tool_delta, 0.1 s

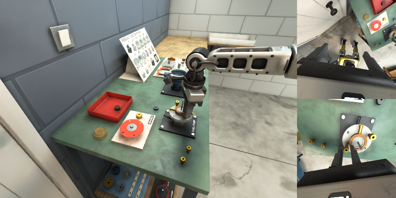R 148 357 404, 0 100 0, -1 0 100, 24. L -267 2 163, 0 100 0, 91 0 42, 110. Base. Head -25 36. Camera 459, 0 59 81, 100 0 0

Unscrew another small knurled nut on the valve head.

R500500500500500560500 L500500500 B500500500
